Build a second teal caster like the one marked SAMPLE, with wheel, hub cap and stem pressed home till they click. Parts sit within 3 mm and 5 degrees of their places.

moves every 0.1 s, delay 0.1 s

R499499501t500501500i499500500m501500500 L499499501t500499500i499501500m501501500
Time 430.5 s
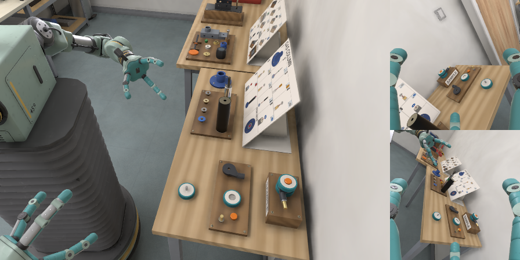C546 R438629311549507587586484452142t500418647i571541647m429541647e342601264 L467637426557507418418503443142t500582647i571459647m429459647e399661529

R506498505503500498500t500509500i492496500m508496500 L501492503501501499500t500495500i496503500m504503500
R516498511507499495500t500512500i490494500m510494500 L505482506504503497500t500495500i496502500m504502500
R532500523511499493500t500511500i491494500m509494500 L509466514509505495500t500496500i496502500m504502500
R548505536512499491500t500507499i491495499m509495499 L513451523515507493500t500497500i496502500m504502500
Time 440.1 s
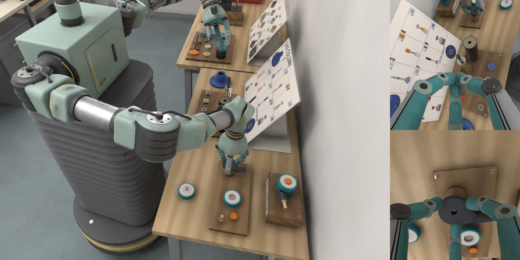C546 R533690388500600500575500434040t500472646i523513646m476515646e480610345 L529632479530574440414494449000t500508647i506497647m493497647e479615571

R476492488500447500500
R475494488500443500500
R474495487500442500500
R474495488500441500500
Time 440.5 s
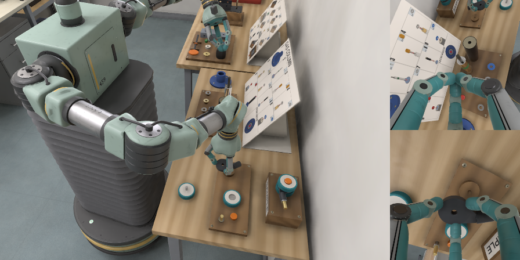C546 R527688385500600500598500480040t500472646i523513646m476515646e476612340 L529632479530574440414494449000t500508647i506497647m493497647e479615571

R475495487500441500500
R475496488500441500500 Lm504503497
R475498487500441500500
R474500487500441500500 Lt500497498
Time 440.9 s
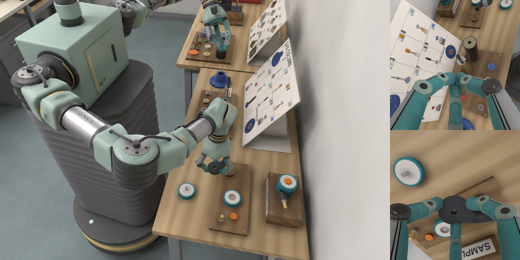C546 R519687381500600500591500542040t500472646i523513646m476515646e471615332 L529632479530574440414494449000t500508647i506497647m493497647e479615571

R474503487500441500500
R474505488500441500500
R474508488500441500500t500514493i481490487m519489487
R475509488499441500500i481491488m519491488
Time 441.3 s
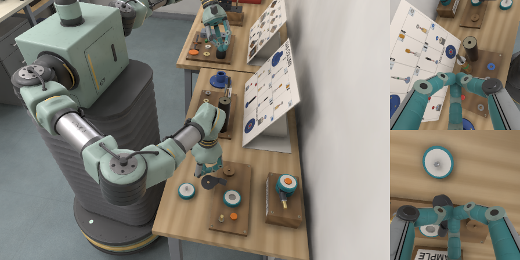C546 R511688377500600500547499588000t500491638i505501636m495502636e465619326 L529632479530574440414494449000t500509646i506497647m493497647e479615571

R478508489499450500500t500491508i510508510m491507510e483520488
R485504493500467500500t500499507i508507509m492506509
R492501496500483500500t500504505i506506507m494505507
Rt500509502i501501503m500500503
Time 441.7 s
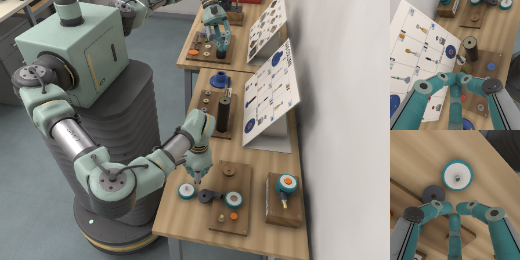C546 R505691374500600500499500600009t500488646i511506645m489506645e460625321 L529632479530574440414494449000t500509646i506497647m493497647e479615571

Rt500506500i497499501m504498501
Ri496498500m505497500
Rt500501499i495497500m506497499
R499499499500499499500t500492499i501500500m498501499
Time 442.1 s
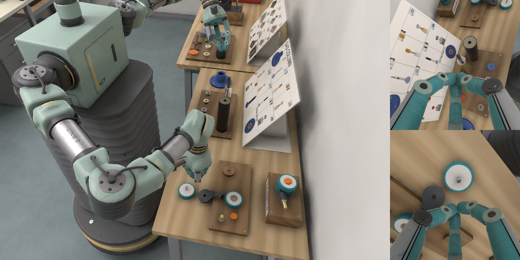C546 R505691374500600500495500600002t500495647i510506647m491505648e459626321 L529632479530574440414494449000t500509646i506497647m493497647e479615571

R500500497499495498500t500484499i509505499m490506499 Li496502497
R500501496499490497500t500482499i517510499m483510499
R501502495498487496500t500476500i521512500m479512500
R501502494498486496500
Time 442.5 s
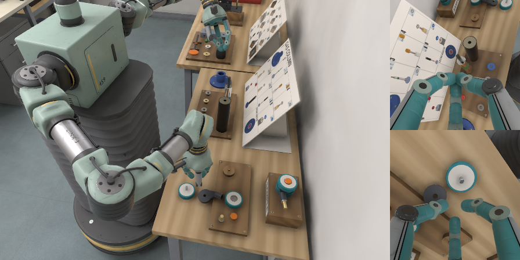C546 R505691373502600499489501599030t500477646i520511646m480511646e459626321 L529632479530574440414494449000t500509646i506497647m493497647e479615571

R501502494498486496500
R501502494498486496500
R502502494498486495500
R501502494498485495500
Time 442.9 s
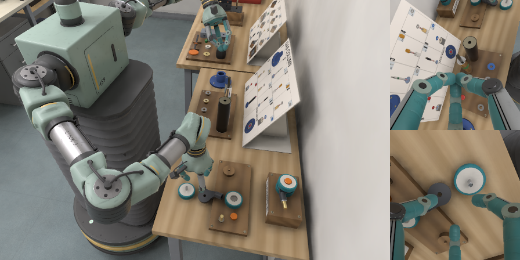C546 R506692372507600498474504596058t500463646i532518647m468518647e457628320 L529632479530574440414494449000t500509646i506497647m493497647e479615571

R501502494498485495500
R501502494498485495500
R501502494498486496500
R502503494497486496500
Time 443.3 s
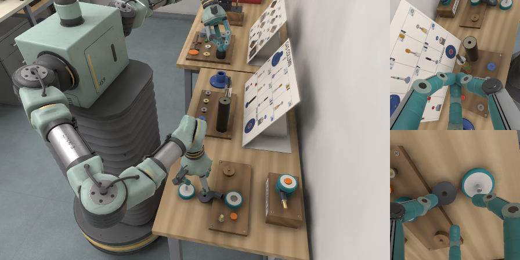C546 R507693370512599497459508591058t500463646i532518647m468518647e454630318 L529632479530574440414494449000t500509646i506497647m493497647e479615571

R502502494497486496500 Lm505503497
R502502493497486495500
R501502493498486495500
R501503494498485495500
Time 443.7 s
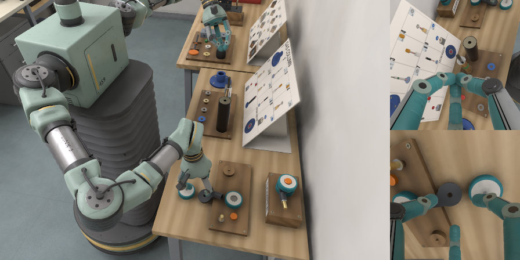C546 R508694368517598496446513583058t500463646i532518647m468518647e452632317 L529632479530574440414494449000t500509646i506497647m493497647e479615571

R501502494498485495500 Lt500496498
R501503494498486496500 Li495503497
R501505495498489497500
R502507496499491497500
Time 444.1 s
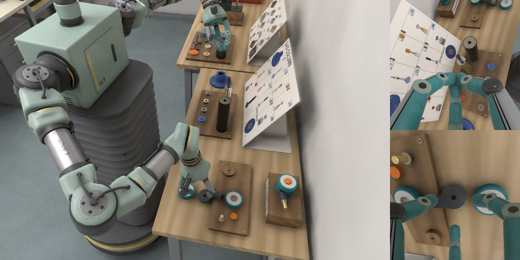C546 R509695366522597498434517573058t500463646i532518647m468518647e449635316 L529632479530574440414494449000t500508646i506497647m493497647e479615571

R502509497
R502511498
R502512499
R502513499
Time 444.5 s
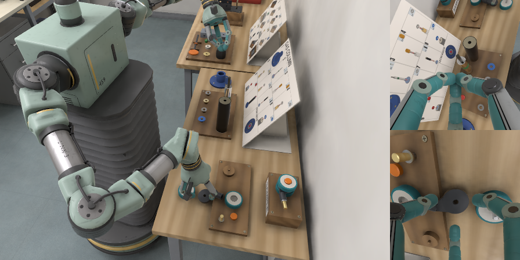C546 R510698365524597498430519569058t500463646i532518647m468518647e447637315 L529632479530574440414494449000t500508646i506497647m493497647e479615571

R502513500
R502512500
R501510500
R500508500
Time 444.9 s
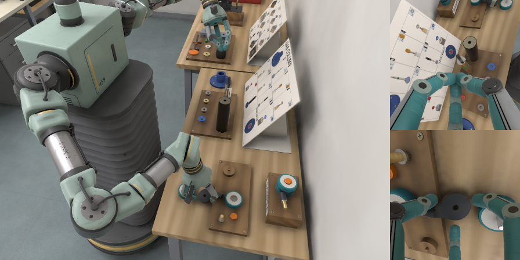C546 R511703365524597499430519569058t500463646i532518647m468518647e447640316 L529632479530574440414494449000t500508646i506497647m493497647e479615571

R500504499
hold
hold
Rt500505500i496498500m504498500
hold
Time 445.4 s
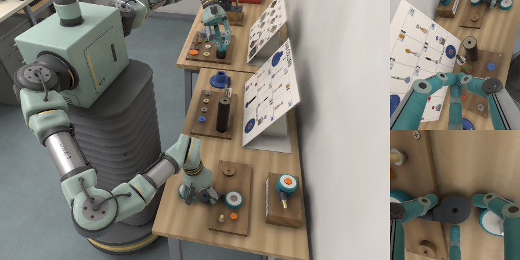C546 R512704365524597498430519569058t500463646i532518646m468518647e447641317 L529632479530574440414494449000t500508646i506497647m493497647e479615571

Rt500505500m504498500
Rt500504500i496498500m504498500
Rt500504500m504498500
Rt500504500i496498500m504498500
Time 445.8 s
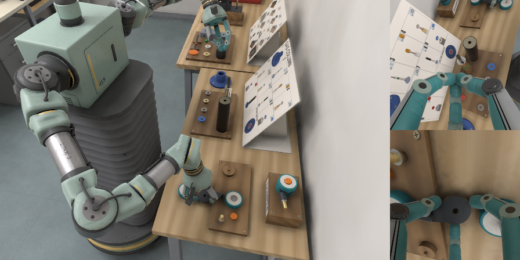C546 R512705365524597498430519569047t500469646i527516646m472516647e447642317 L529632479530574440414494449000t500508646i506497647m493497647e479615571

R499499500500499500500t500501500i499499500m502499500
Rt500510496i488493495m513492494 Lm504503497
Rt500519492i477487489m524486488
Rt500523489i471484484m529483483
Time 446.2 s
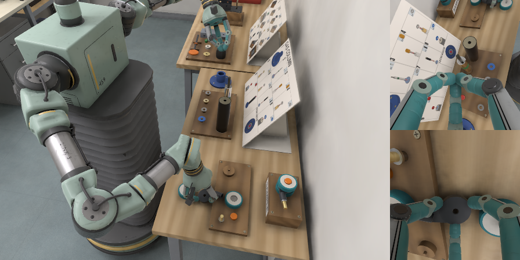C546 R512705365524597499430519569042t500472646i525514646m475514646e447642317 L529632479530574440414494449000t500508646i506497647m493497647e479615571

Rt500522490m528484484
Ri473485485 Li495502498
R499500499
R499497499
R499492499
